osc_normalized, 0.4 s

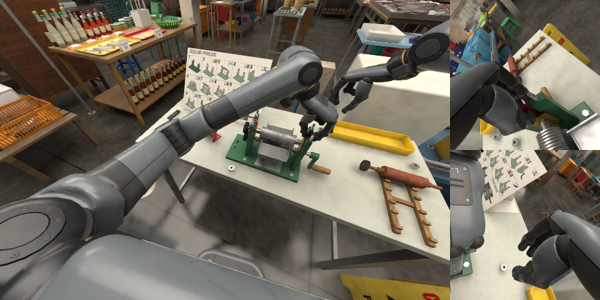R 612 -231 1040, 0 0 -100, 82 58 0, 26, tips 17 26 124, 25 68 125, 6 68 124, -13 40 66. L 523 -159 978, 9 -6 -99, 15 99 -5, 12, tips 17 -33 123, 25 -61 125, 6 -61 124, -14 -43 57. Base. Head 14 50. Camera 125 19 1311, 62 16 -77, 25 -97 0

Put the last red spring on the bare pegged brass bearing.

[0.000, 0.000, 0.000, 0.000, 0.000, 0.000, 0.45, 0.000, 0.000, 0.000, 0.000, 0.000, 0.000, 0.000, 0.000, 0.000, 0.000, 0.000, 0.000, 0.000, 0.000, 0.000, 0.000, 0.000, 0.000, 0.67, -0.007, 0.071, 0.014, 0.007, -0.062, 0.013, 0.000, -0.038, 0.007, 0.000, 0.000, 0.000, 0.000, 0.000, 0.000, 0.000, 0.000]
